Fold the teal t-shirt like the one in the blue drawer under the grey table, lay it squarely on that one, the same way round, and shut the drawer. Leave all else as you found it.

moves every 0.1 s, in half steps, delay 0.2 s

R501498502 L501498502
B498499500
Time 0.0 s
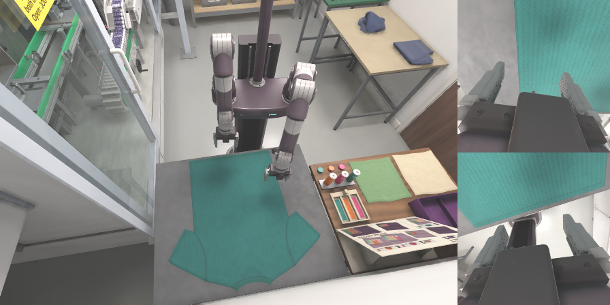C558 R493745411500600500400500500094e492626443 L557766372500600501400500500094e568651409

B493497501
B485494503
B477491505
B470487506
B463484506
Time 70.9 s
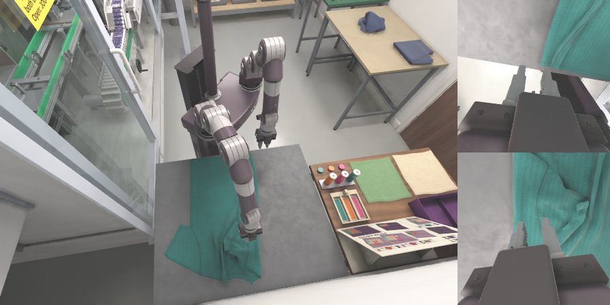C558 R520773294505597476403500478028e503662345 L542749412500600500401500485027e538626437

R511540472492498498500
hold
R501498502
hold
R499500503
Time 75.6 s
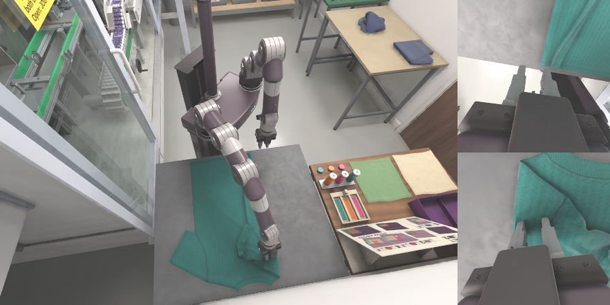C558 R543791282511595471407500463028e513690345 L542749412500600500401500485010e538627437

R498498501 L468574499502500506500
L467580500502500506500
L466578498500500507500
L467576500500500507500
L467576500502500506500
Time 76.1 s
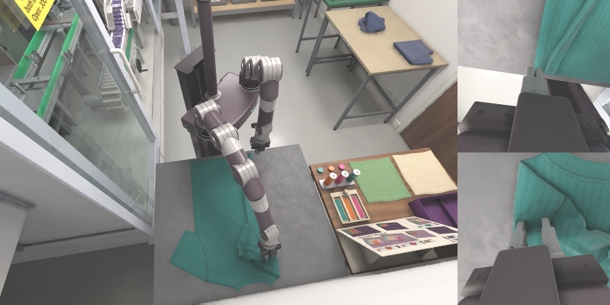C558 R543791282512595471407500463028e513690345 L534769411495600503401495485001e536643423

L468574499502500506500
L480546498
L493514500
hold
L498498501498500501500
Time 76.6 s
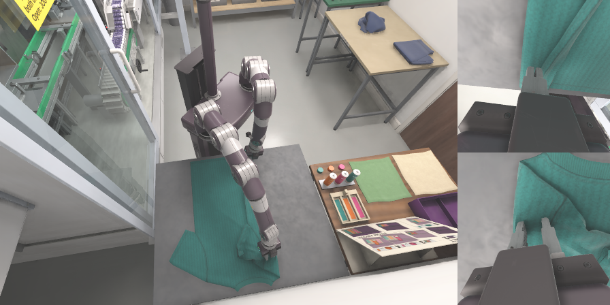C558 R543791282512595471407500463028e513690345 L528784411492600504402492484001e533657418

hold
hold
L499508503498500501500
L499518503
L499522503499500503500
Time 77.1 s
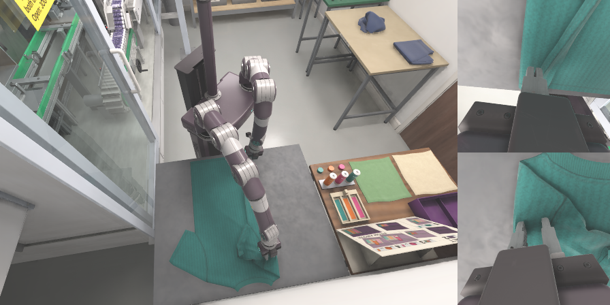C558 R543791282512595471407500463028e513690345 L528784411491600504402491485001e533658418

L501520502
L498518501499500503500
L494516502
L487508501500498504500
L481502500502498506500
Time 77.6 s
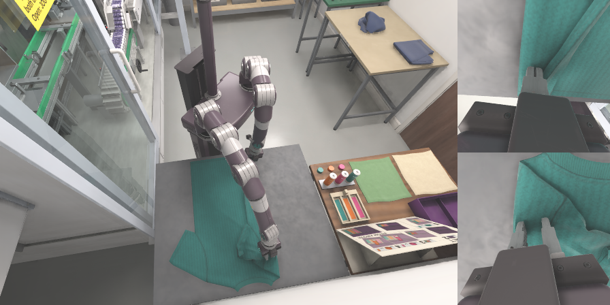C558 R543791282512595471407500463028e513690345 L527790411488599504402489484001e533664418

L477498501502500506500
L476498499502500506500
L476498499502500506500
L477498501502500506500
L476496499502500506500
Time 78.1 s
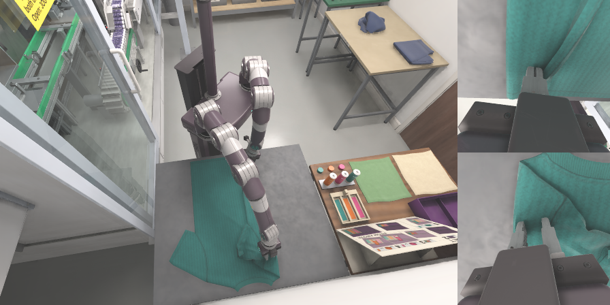C558 R543791282512595471407500463028e513690345 L521790410483598505403484484001e531664416

L478498500502500506500
L487498501502500503500
hold
hold
hold
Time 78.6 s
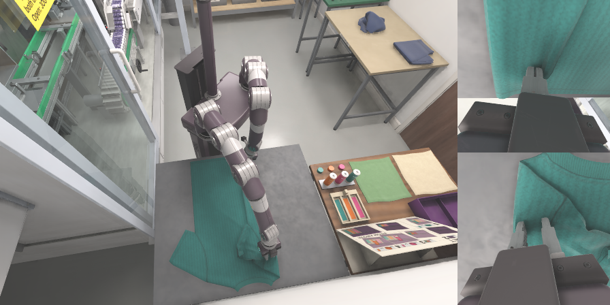C558 R543791282512595471407500463028e513690345 L517790409480598507403481483001e529665416

L491498508502498506500
L482498513505498511500
L480498517506498513500
L480498517507498515500
L478498518507498515500
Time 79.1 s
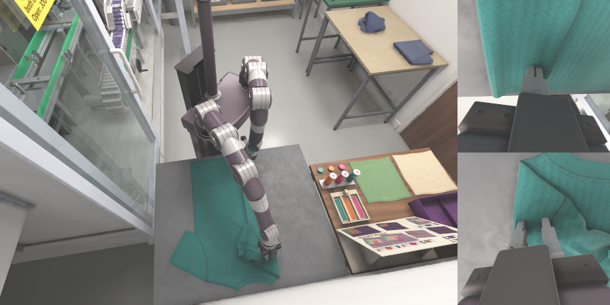C558 R543791282512595471407500463028e513690345 L514790411474596510405476481001e530665416

L477496517507498512500
L477496512506498513500
L477498508504498514500
L477498505503498512500
L479496504503498512500
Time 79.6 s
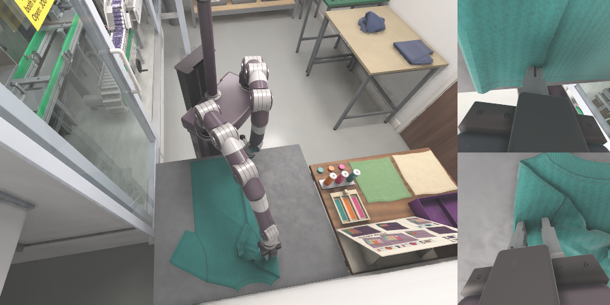C558 R543791282512595471407500463028e513690345 L508789414462591515409465478001e531668415

L486490500501498509500
L495484496499498506500
L501480494498500504500
L506480494497500502500
L506480494497500502500
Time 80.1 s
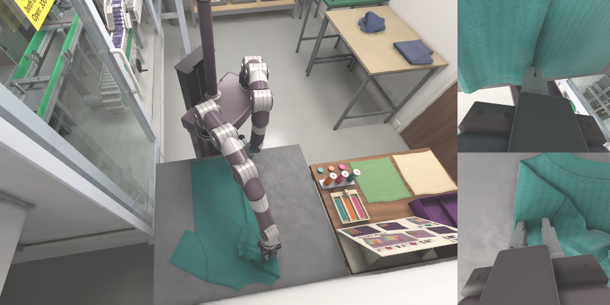C558 R543791282512595471407500463028e513690345 L506786413455588514412459477001e532667415

L503480493497500502500
L503480493497500502500
L503482493
L502488496498500501500
hold
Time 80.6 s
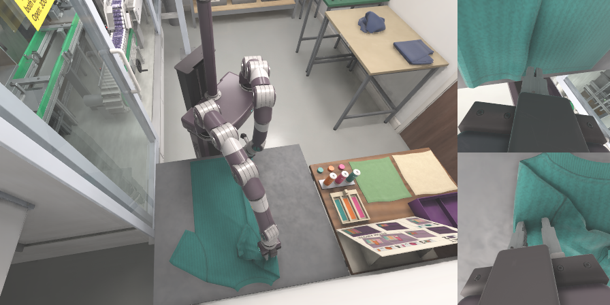C558 R543791282512595471407500463028e513690345 L507781410454588512413457477001e533662416

hold
hold
R494472509502504499490
R485452517504512500490
R474452526507520503490
R467464533509526504488
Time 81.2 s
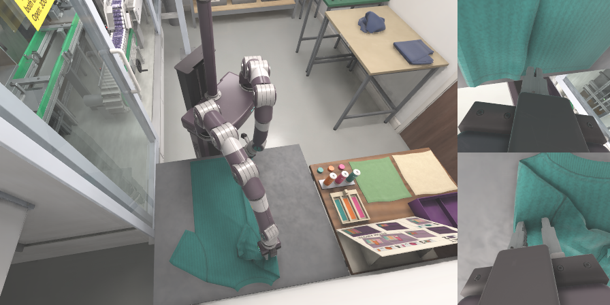C558 R542788282511595471406501466018e512683345 L507781410454588512413457478001e534662417

R463470535511528502500
R461472536513530501500
R461472536513530501500
R461470536511530502500
R463472538511528502500
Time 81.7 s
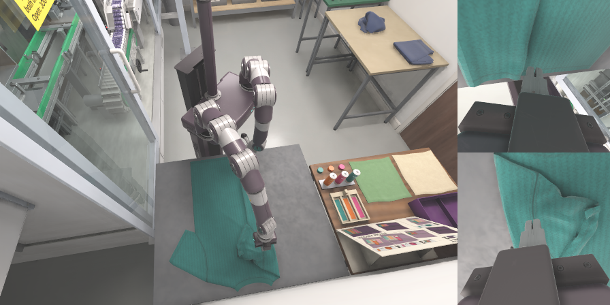C558 R533779291504597478401502490001e510670346 L507781410454588512413457478001e534662417

R466472536511526502500
R477482524508518502500
hold
hold
hold
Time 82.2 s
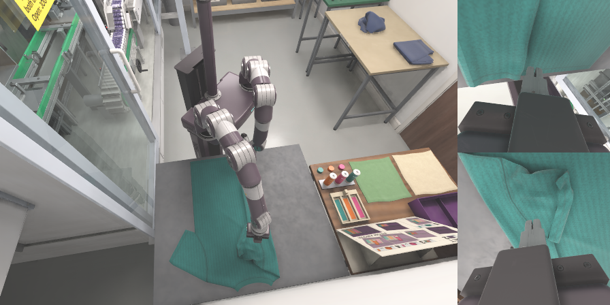C558 R525773298499599486401501511001e508663347 L507781410454588512413457478001e534662417

R483520485504508500500
R467542467509518499500
R462552458512524500500
R464548459512522500500
R478528476506514498500
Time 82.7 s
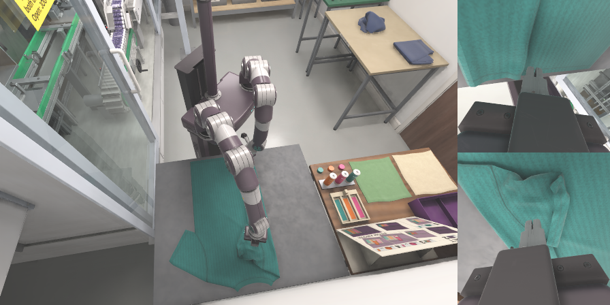C558 R521780293498600491402500520001e504674342 L507781410454588512413457478001e533662417

hold
hold
hold
R499498503
hold
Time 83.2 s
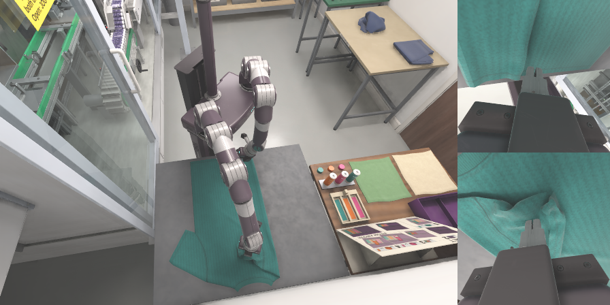C558 R517785289498600495404499528001e502680340 L507781410454588512413457478001e534662417

R498500501
hold
hold
hold
R499506503
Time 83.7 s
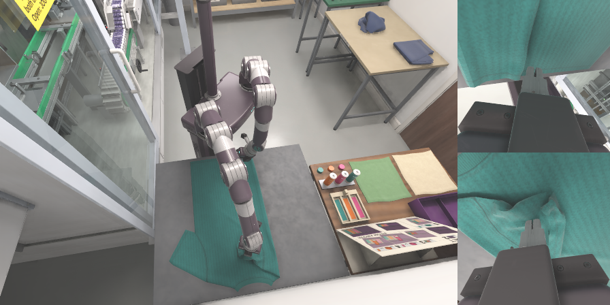C558 R517785288498600495404499528001e502681340 L507781410454588512413457478001e534662417

R499516503
R499520503
R499518503
R493510504
R485504507
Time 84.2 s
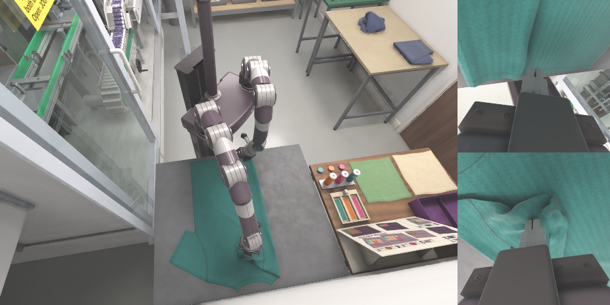C558 R517789288498600495404499528001e502685340 L507781410454588512413457478001e534662417

R481500507
R478498507
R477496505
R478496507
R477498508
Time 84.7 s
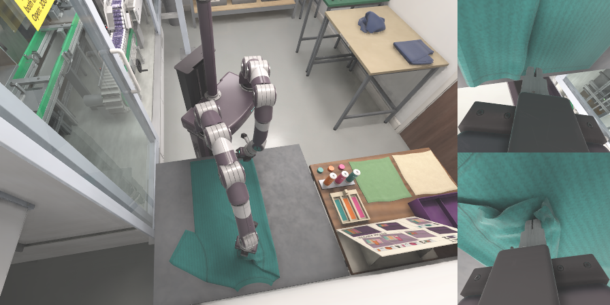C558 R512790289498600495404500528001e499683339 L507781410454588512413457478001e534662417

R477498505
R478496507
R479498508
R478498507
R480496506
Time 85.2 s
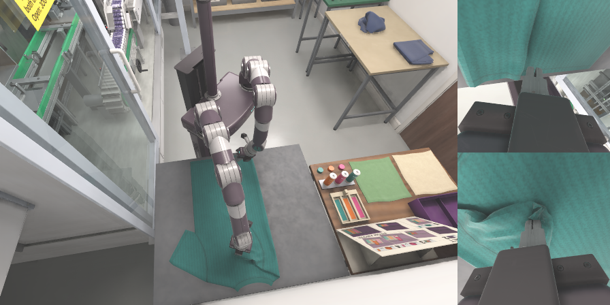C558 R506791291498600495404500528001e496681339 L507781410454588512413457478001e534662417

R488496503
R495498503
hold
hold
hold
hold
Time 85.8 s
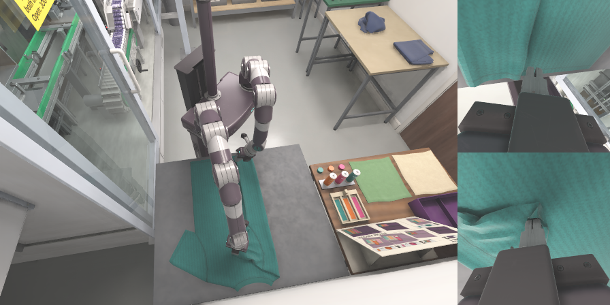C558 R504790291498600495404499528001e495680338 L507781410454588512413457478001e534662417

hold
R500496504
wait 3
R491498501
R481498500
R477498501499500498500
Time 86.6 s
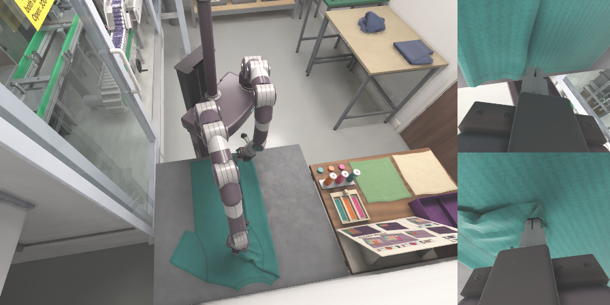C558 R503790291498600495404499528001e494680338 L507781410454588512413457478001e534662417

R477498501
R477498501
R478498500
R478498500
R479498501
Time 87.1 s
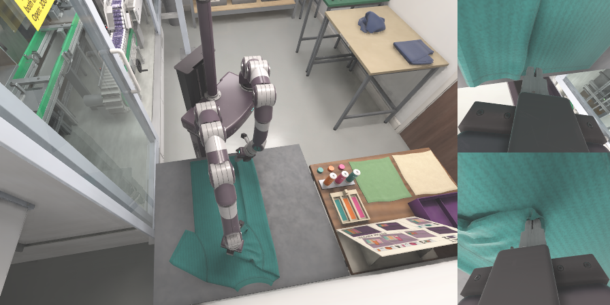C558 R497791290499600495404500528001e490679337 L507781410454588512413457478001e534662417

R481492503
R482488502
R484484501
R486482504
hold
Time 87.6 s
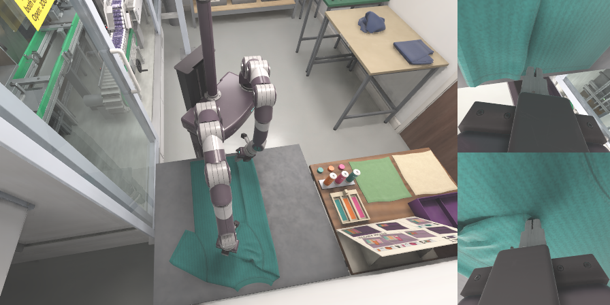C558 R492789290499600495404500528001e487677337 L507781410454588512413457478001e534662417

R497494502
hold
hold
R506476517500494500500
R510456531500488500500
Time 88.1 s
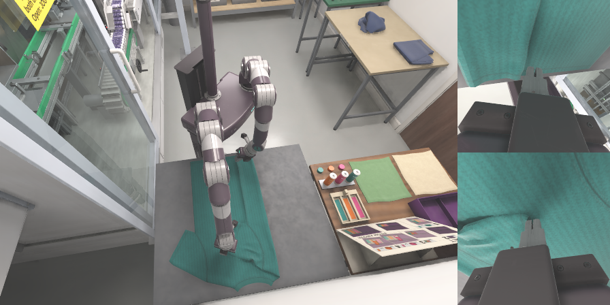C558 R491788290499600495404500528001e486676337 L507781410454588512413457478001e534662417

R515446538500486500500
R515446538500484500500
R514446536503484501500
R513452532503486501500
R508470523
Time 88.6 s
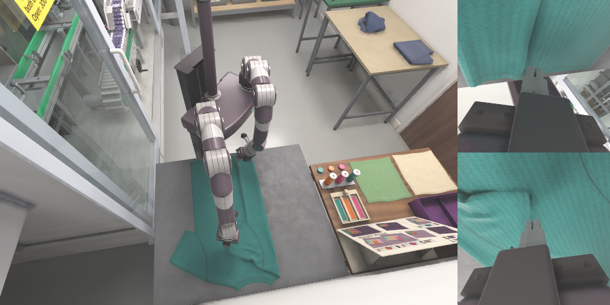C558 R495775299499600494401500515001e489661342 L507781410454588512413457478001e534662417

R503488512500496500500
R500496504
hold
R502494506502498499539 L505496504499498498538
R509482525503486501500 L534478505497492492500
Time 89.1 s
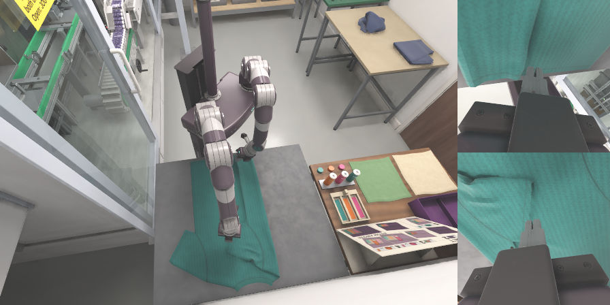C558 R496771301499600495401500511002e489657344 L507781410454588512413457478001e534662417

R517468546503472501500 L564460507498488485500
R523460554503464501500 L579452509498486482500
R524460556504462500500 L581452508497484481500
R523462554504464500500 L580452506497484481500
R520464554504464500500 L580452506497484481500
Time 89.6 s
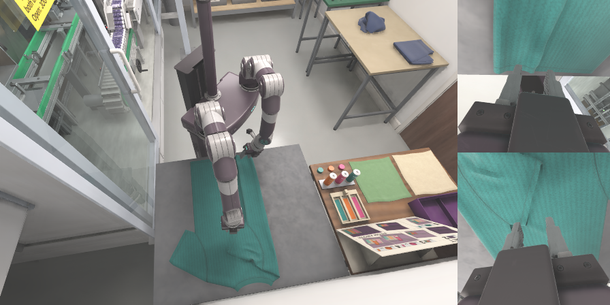C558 R500764311500600497401500487040e492648349 L523772411464593505411467469039e542650423

R521464555506462501500 L581452508497482481500
R526466559506462501500 L581454515500480481500
R530476566503464501500 L580458525502478485500
R534484573500464500500 L580464532504472491500
R535488575500464500500 L578468538505470492500
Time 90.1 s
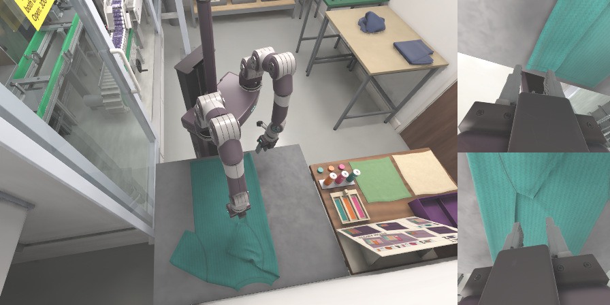C558 R507756327500600500411500454040e496638359 L545759414478598498414480453039e551636433

R535490575502464499500 L580468540505470492500
R534490573502464499500 L578466538505470492500
R535490575502462499500 L578466538506468491500
R535488575502462499500 L578466538506468491500
R537488574502464499500 L578466541505470492500
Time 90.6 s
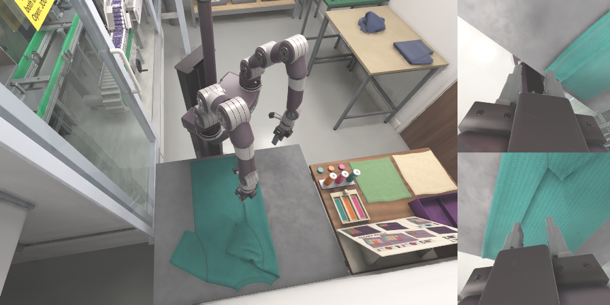C558 R518753348500600500435500424040e503632370 L568749424486599496432487428039e560628446

R537490576502464499500 L580466540505470492500
R535490575502462499500 L580466540505468492500
R536490572502462499500 L578466538506468491500
R537490574502464499500 L578466538506470491500
R537490576501464497500 L578464538505470492500
